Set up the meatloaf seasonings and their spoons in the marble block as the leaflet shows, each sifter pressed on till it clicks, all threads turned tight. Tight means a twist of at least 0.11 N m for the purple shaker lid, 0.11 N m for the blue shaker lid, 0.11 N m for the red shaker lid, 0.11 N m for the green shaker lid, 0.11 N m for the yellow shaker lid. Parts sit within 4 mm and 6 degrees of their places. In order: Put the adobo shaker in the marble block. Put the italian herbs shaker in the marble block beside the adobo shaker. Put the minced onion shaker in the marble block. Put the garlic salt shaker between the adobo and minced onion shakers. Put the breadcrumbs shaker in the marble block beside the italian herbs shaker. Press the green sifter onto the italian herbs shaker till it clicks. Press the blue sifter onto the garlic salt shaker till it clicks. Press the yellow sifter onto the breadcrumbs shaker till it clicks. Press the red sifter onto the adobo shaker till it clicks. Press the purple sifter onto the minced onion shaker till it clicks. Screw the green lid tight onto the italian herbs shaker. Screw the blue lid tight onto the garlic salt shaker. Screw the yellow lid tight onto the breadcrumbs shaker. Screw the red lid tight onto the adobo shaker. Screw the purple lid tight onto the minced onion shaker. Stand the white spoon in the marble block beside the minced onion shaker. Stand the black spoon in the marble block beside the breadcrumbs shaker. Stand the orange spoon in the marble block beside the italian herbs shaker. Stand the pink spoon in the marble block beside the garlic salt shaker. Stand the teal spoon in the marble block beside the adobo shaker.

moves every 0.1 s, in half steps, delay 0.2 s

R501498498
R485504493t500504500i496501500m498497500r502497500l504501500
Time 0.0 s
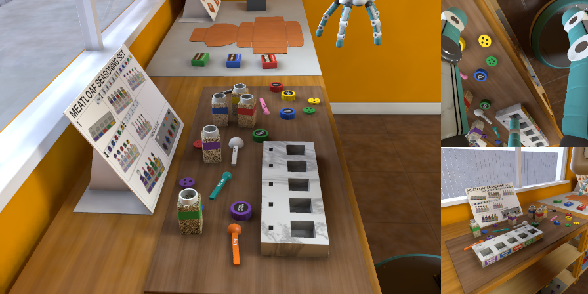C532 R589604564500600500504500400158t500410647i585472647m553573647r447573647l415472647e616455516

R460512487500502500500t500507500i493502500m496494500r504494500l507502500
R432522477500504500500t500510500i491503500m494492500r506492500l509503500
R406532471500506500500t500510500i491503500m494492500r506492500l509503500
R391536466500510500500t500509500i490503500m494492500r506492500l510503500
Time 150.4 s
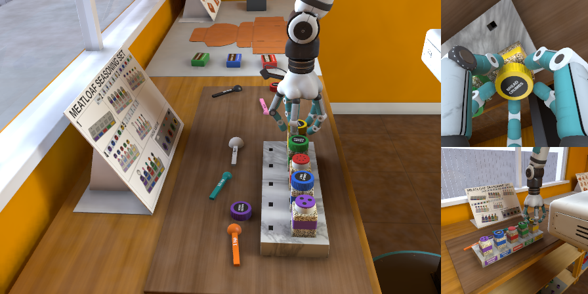C532 R542636489500600500600500500054t500464646i534489646m520528646r479528646l467489646e588483481

R502500501500418500500l496500501
R502500501500400500500
R502500501502396501500l495501501
R502498501502398501500l500501500
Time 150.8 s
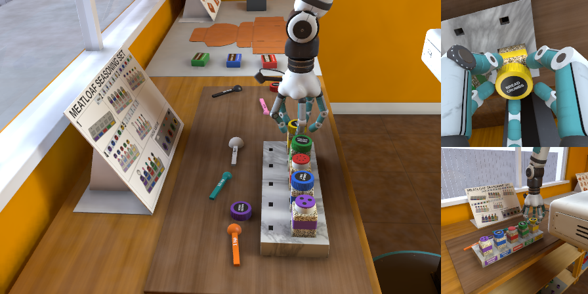C532 R541636489500600500587500549055t500464646i534489646m521529646r479529646l464488646e588483481

R502498501500398500500l502501500
R502498501500398500500
R501498503500398500500l502500500
R501498503500398500500
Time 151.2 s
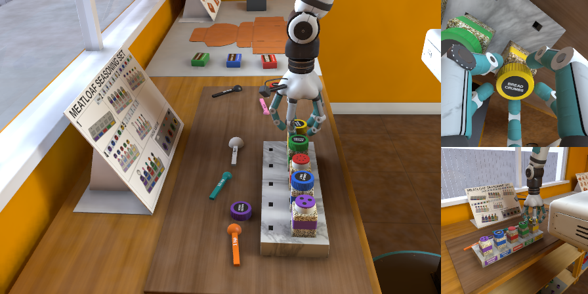C532 R541636489500600501527500596055t500464646i534489646m521529646r479529646l465489647e588483481

R502498501500398500500
R502498501500398500500
R502498501498396499500
R501498503498396499500
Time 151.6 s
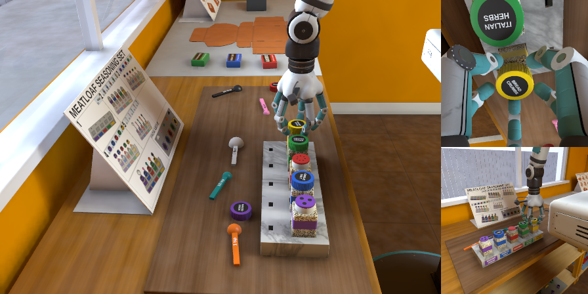C532 R541636489500600501451499587055t500464646i534489646m521529646r479529646l466489647e588483480

R501498503500398500500
R502498501500414500500
R504500499500454500500
Ri501498501
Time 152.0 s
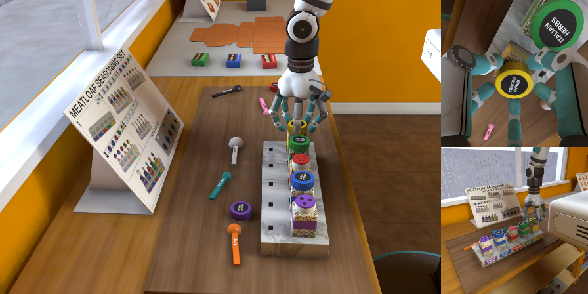C532 R541635489500600500405500532055t500464646i534491646m521529646r479529646l466489647e588483481

Ri501497501
hold
Rt500502500i498499500m499499500r501498500l503501500
Rt500504500i496501500m498497500r503497500l505502500
Rr503497500
Rt500504500i496502500m498497500r503497500l505502500
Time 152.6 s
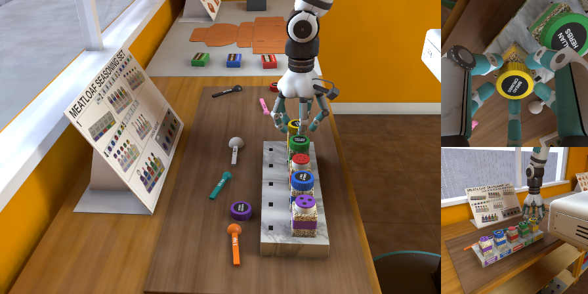C532 R541636489500600500404500527054t500465646i533489646m520528646r479528646l467489647e588483481

Rt500504500i496502500m498497500r502496500l505501500
Rt500504500i496501500r502496500l504501500
Rt500503500i497501500m498497500r500499500l501500500
Rt500501500m500499500r501498499l503501499
